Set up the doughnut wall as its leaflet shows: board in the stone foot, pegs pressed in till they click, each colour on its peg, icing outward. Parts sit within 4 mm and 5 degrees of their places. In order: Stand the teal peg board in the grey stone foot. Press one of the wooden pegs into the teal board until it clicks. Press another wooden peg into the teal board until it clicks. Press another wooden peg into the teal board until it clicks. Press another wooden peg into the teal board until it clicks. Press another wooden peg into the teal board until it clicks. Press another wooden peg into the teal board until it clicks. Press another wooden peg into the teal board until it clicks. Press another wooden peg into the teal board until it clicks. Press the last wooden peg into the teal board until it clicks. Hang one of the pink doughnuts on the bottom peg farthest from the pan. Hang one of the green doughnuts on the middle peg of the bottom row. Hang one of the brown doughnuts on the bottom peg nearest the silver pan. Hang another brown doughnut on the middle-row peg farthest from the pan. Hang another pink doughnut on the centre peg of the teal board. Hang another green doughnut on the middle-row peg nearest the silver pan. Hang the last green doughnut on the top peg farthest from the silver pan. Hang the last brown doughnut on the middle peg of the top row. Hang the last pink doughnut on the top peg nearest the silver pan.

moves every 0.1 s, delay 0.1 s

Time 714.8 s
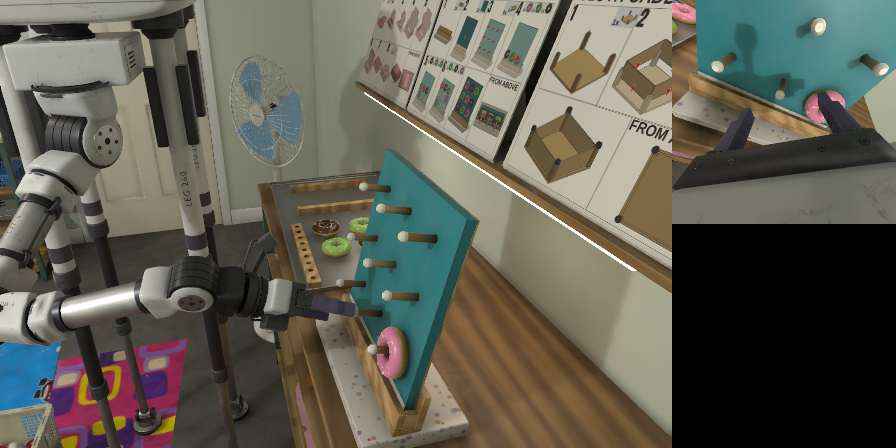C525 R498617420588543520544442432089e358611413

R488499562496500517500e528484486
R489500561496500518500e540483486
R490501561496500518500
R492502561496500517500
R493503561496500517500
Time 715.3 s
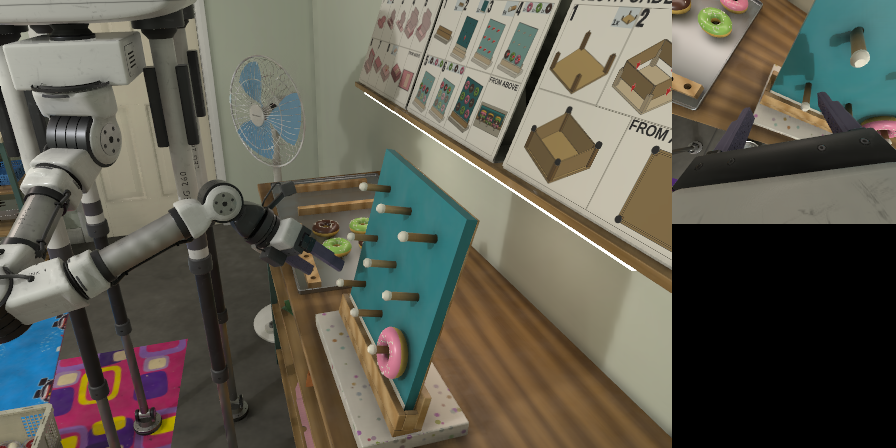C525 R492617457567572515562456435089e381599404

R493505562496500517500
R494506562496500517500
R496507561496500517500
R498509560495500517500
R499512560495500517500e572490546
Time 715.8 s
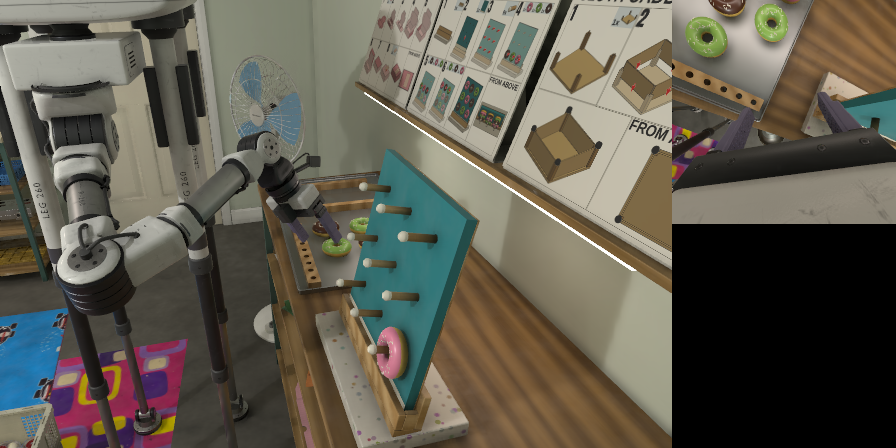C525 R491619487544589510572471437089e415591409

R500514560496500517500e563496552
R504518558496500517500e554499555
R507523554496500517500
R510529547497500515500
R513532539497500511500
